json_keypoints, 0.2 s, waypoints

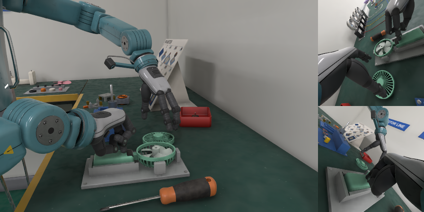R 381 -34 50, 35 37 -86, 60 62 51, 0, tips 21 44 80, 17 47 124, 6 44 74. L 473 77 71, 0 -1 -100, -47 88 -1, 96, tips 15 11 123, 24 -105 124, 7 -105 126. Base. Camera 374 -543 278, 16 95 -26, 98 -17 -3
{"right": {"points": [339.6, -78.4, 153.4, 375.1, -40.0, 44.9, 387.1, -27.7, 55.1], "thumb": [21.2, 44.4, 80.4], "index": [17.4, 46.8, 124.0], "middle": [6.1, 43.6, 74.3]}, "left": {"points": [473.4, 78.0, 191.1, 446.0, 128.3, 70.8, 500.8, 26.1, 71.5], "thumb": [15.3, 10.9, 123.4], "index": [23.9, -105.3, 124.5], "middle": [6.5, -104.9, 125.5]}, "base": [0.0, 0.0, 0.000]}

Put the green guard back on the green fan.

{"right": {"points": [341.9, -78.5, 135.4, 374.7, -44.0, 24.8, 387.0, -31.3, 34.2], "thumb": [21.1, 43.7, 80.4], "index": [19.6, 35.2, 118.6], "middle": [6.4, 43.4, 74.6]}, "left": {"points": [478.5, 96.8, 178.8, 448.6, 147.0, 59.0, 507.8, 47.3, 58.6], "thumb": [15.3, 11.2, 123.9], "index": [23.9, -104.7, 125.3], "middle": [6.6, -104.6, 125.5]}, "base": [-0.1, 0.0, 0.000]}
